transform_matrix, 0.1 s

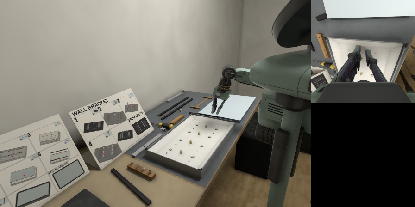R 634 -54 101, 22 14 -97, -83 -49 -26, 14. Base. Camera -188 630 548, 88 -33 -34, -38 -92 -9
matrix: 0.507 -0.833 0.221 0.634 -0.862 -0.489 0.137 -0.054 -0.006 -0.260 -0.966 0.101; gripper: 0.014
base: 0.000 0.000 0.000

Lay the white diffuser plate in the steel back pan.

matrix: 0.508 -0.773 0.380 0.641 -0.861 -0.454 0.227 -0.113 -0.003 -0.443 -0.897 0.109
